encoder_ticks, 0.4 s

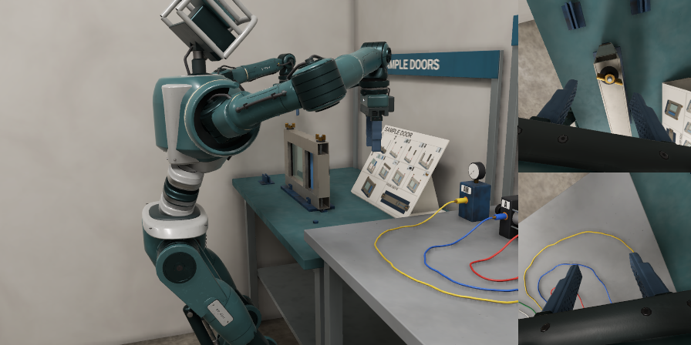R joints 124 63 -106 111 -71 98 64, 400 -294 332, 0 0 -100, 29 96 0, 64. L joints 115 66 -106 54 -86 102 -129, 465 590 321, 0 0 -100, 90 -43 0, 70. Torso joints 395. Base. Camera -157 -1377 546, 23 95 -22, 97 -25 -4
3458,2768,837,3309,1241,3162,2771,64,3360,2797,841,2658,1072,3203,583,70,395,0,0,2048

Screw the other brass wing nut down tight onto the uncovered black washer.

3457,2768,837,3309,1241,3162,2771,64,3479,2912,877,2816,1019,3338,626,70,395,0,0,2048
